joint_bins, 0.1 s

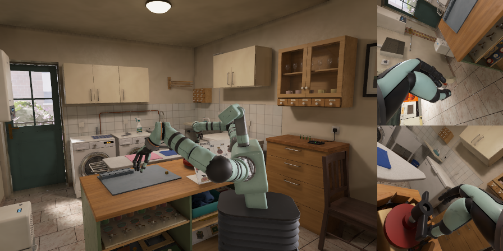R joints 114 106 -109 84 89 -109 131, 414 -707 1095, 0 -30 -95, -12 -95 29, 64, tips 11 2 104, 17 79 106, 3 79 105. L joints 80 102 -42 107 120 -85 18, 495 387 1170, 19 30 -93, -85 53 -1, 15, tips 13 -26 105, 17 -54 105, 4 -53 105. Torso joints 216. Base. Camera 87 1262 1474, 21 -97 -12, -98 -21 -1

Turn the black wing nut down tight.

124 117 128 111 128 136 121 212 128 128 128 128 128 128 128 128 128 128 128 128 128 128 128 128 47 128 128 128 128 128 128 128 128 128 128 128 128 128
